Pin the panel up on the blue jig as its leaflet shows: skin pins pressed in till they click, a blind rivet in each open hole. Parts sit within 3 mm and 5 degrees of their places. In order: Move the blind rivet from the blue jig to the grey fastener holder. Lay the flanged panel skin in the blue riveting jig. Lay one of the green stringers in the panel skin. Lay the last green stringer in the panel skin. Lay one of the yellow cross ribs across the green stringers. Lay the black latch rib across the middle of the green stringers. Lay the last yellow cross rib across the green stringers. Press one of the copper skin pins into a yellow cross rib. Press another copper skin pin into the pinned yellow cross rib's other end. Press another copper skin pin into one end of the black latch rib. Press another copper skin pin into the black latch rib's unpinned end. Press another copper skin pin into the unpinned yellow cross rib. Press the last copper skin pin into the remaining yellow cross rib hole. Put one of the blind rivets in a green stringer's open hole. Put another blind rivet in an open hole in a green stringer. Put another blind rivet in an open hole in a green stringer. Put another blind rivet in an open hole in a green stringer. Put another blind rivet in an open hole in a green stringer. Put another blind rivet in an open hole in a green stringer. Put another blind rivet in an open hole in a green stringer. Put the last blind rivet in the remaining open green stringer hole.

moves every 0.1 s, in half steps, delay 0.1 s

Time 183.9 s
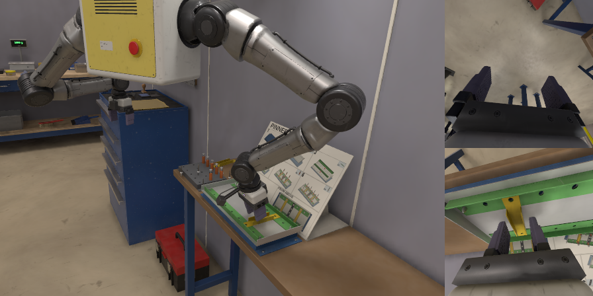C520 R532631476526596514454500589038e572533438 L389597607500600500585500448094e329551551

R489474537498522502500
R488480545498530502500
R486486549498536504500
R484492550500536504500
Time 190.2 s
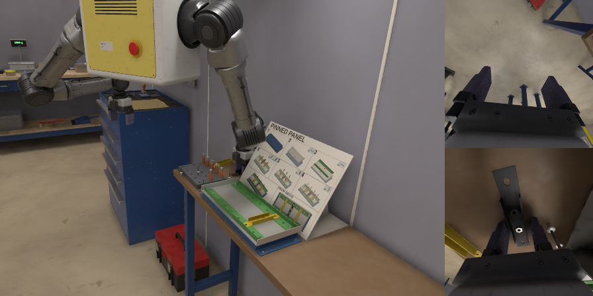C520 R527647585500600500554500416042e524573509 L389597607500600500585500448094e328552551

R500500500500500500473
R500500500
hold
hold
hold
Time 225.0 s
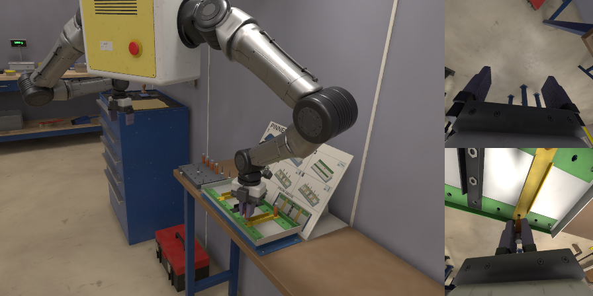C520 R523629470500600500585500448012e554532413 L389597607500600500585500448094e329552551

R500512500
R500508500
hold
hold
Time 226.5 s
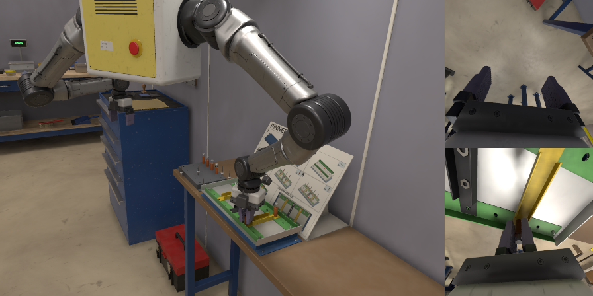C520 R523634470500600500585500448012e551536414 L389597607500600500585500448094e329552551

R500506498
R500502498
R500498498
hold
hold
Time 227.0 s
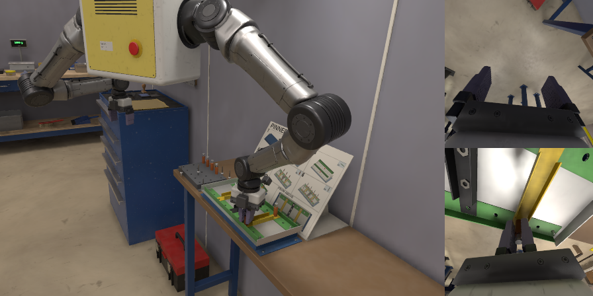C520 R523634470500600500585500448012e551536414 L389597607500600500585500448094e328552551

hold
R500498498500500500514
hold
hold
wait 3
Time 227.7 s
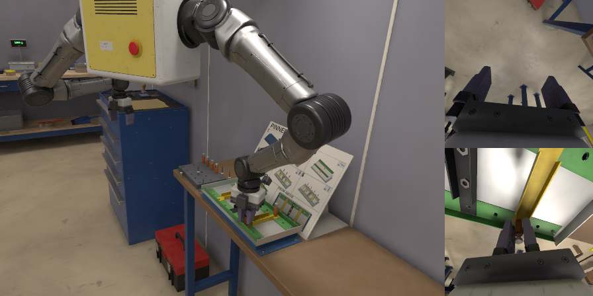C520 R523634470500600501585500448023e551536414 L389597607500600500585500448094e328552551

R500500502
hold
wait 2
R500488500
R500470502
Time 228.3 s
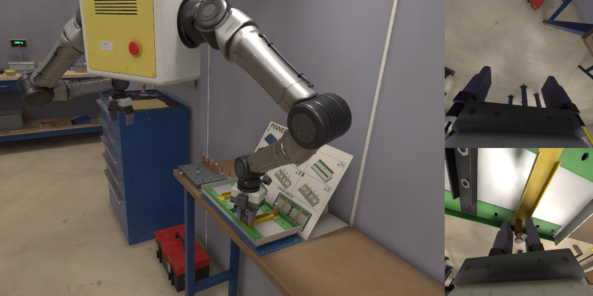C520 R523634470500600500585500448026e552536414 L389597607500600500585500448094e329552551

R497448512500496500500
R493434531500492500500
R487438559500484500500
R479452584500476500500
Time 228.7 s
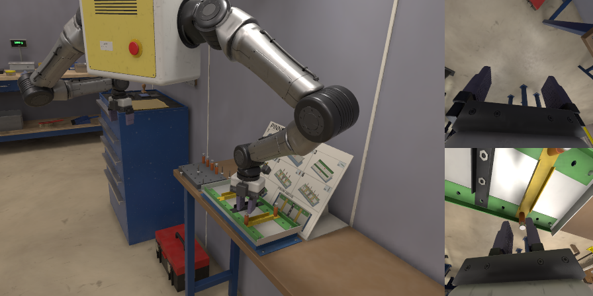C520 R522624473500600501587500450026e555531414 L389597607500600500585500448094e329552551

R475472601500472500500e488574551
R473486607500468500500
R475496609500466500500
R473500607500464500500
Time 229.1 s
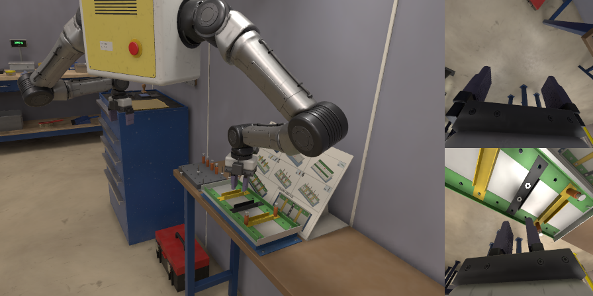C520 R518616494500600500595500469026e553545424 L389597607500600500585500448094e328552551

R473500609500462500500
R475498609500462500500
R475498607500462500500
R473500607500464500500
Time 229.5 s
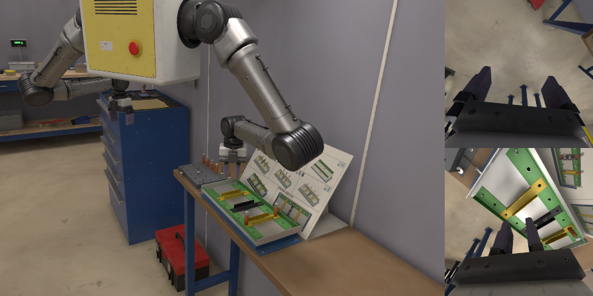C520 R512616517500600500600500497026e549562445 L389597607500600500585500448094e329552551

R473502607500464500500
R473504607500464500500
R475508607500466500500
R475514605500470500500
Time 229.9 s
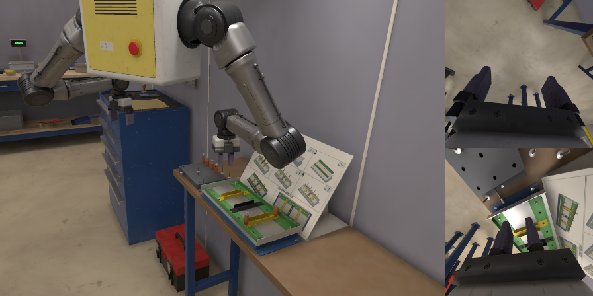C520 R506617541500600500597500525026e545570469 L389597607500600500585500448094e329552551

R476524596502474500500
R479530582502478500500
R487526557500486500500
R493518533500492500500
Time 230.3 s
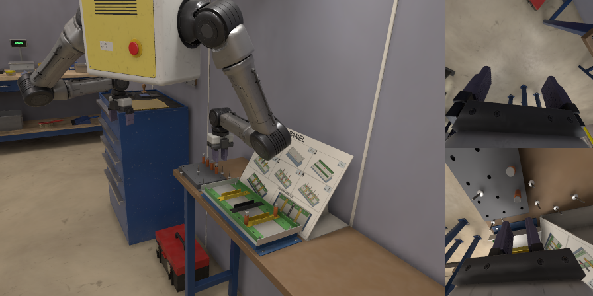C520 R501622562500600500589500545026e539572490 L389597607500600500585500448094e329552551

R497510514
hold
hold
hold
hold
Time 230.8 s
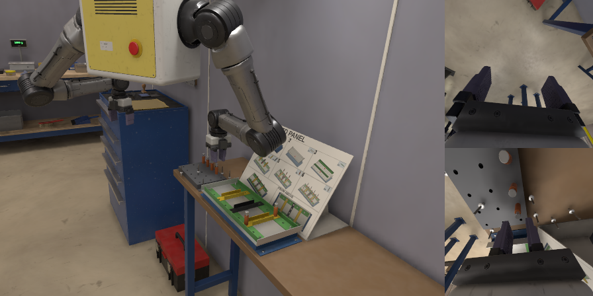C520 R500624566500600500588500548026e537572494 L389597607500600500585500448094e328552551

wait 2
R497512506
R493524513
R493540513
R495550508
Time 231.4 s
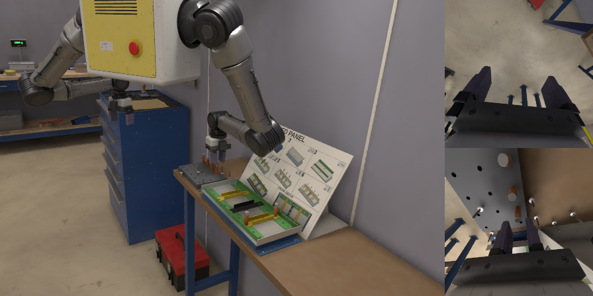C520 R499627568500600500588500548026e536573495 L389597607500600500585500448094e329552551

R498546502
R498532500
R500516500
hold
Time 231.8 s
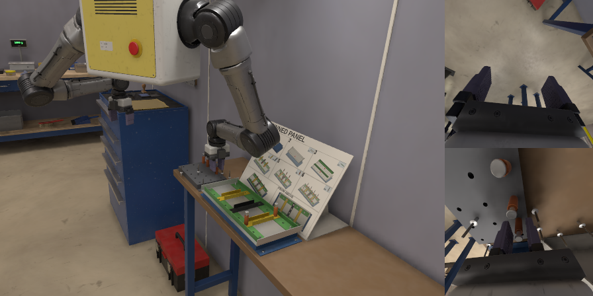C520 R498636569500600500588500548026e532574496 L389597607500600500585500448094e329552551

hold
R500498502500500502474
hold
R500500500
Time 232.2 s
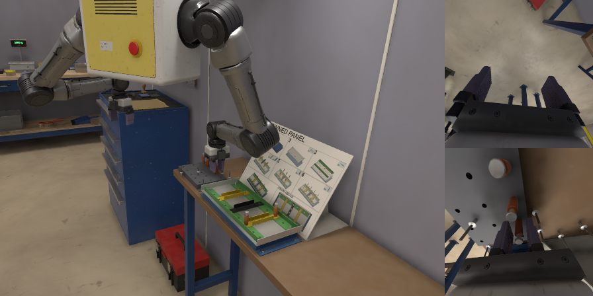C520 R498637569500600500588500548026e532574496 L389597607500600500585500448094e329552551

hold
hold
hold
hold
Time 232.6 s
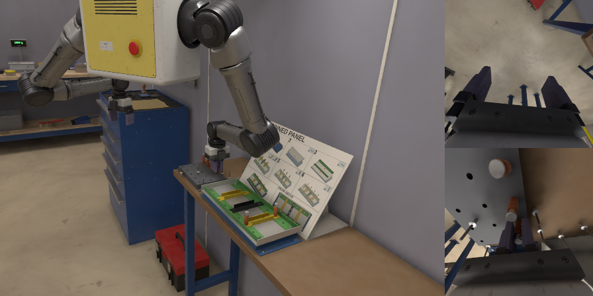C520 R498637569499600500588501548013e532574496 L389597607500600500585500448094e329552551

hold
R500488500
R500476500
R504458496
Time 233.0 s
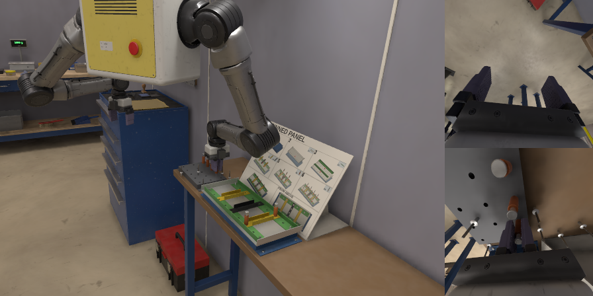C520 R498635569499600500588501548012e532574496 L389597607500600500585500448094e329552551

R509444487
R523446464
R537458441
R547474422
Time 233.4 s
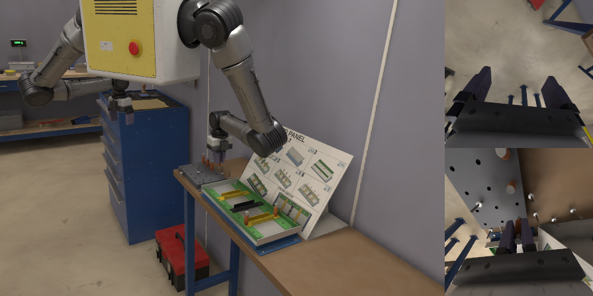C520 R502624563499600500588500548012e538572492 L389597607500600500585500448094e328552551

R551486415
R551494413
R553498413e551464417
R553502413
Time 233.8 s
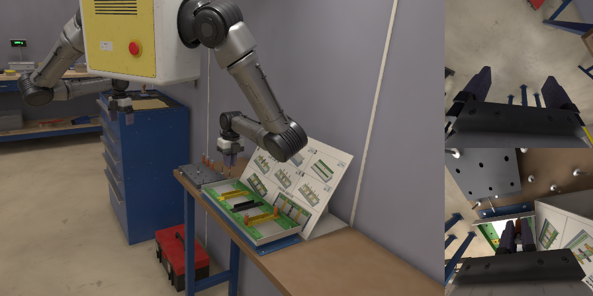C520 R513621545499600500588500548012e548568475 L389597607500600500585500448094e329552551

R553502415
R551502413500500500500
R553502415
R553506415
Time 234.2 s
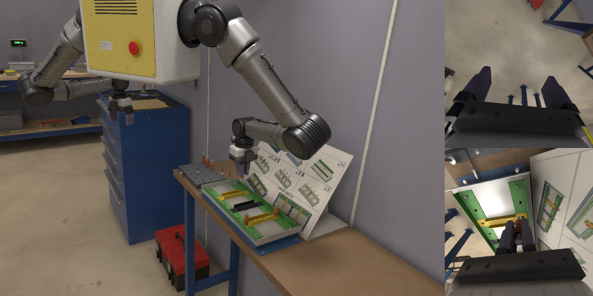C520 R524621526499600500588500548012e558558457 L389597607500600500585500448094e329551551

R551510415
R545514422
R541518436
R528518457
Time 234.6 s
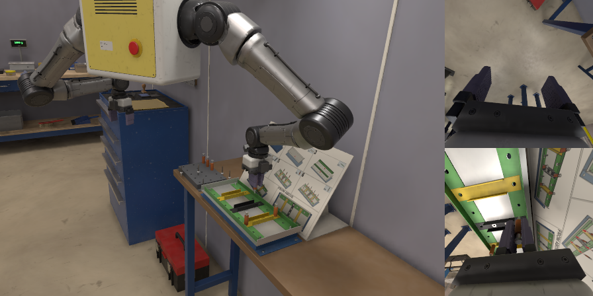C520 R535624509500600500588500548012e565545442 L389597607500600500585500448094e329551551

R516514475
R505508488
R502502496
hold
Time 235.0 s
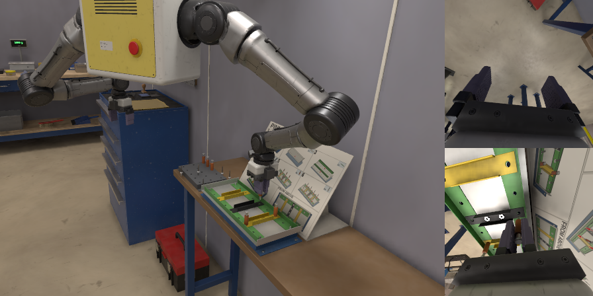C520 R538626504500600500588500548012e566541438 L389597607500600500585500448094e329551551

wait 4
R500504500
R500510500
R500514500
R500516500
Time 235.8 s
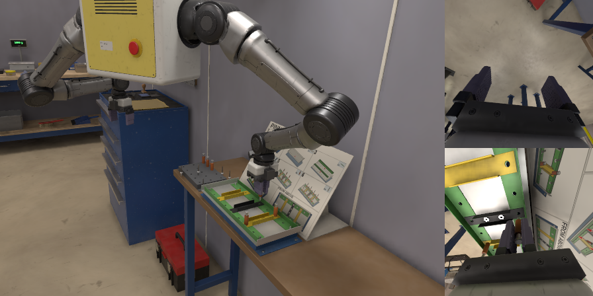C520 R538627504500600500588500548012e566541438 L389597607500600500585500448094e329551551

R500516500
R500514500
R498512500
R500508500
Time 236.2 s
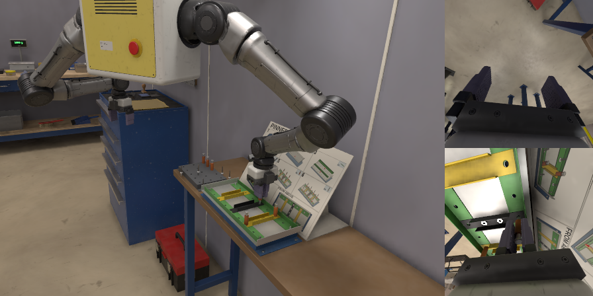C520 R538631504500600500588500548012e565543438 L389597607500600500585500448094e329551551

hold
hold
hold
R500510498
R500518498
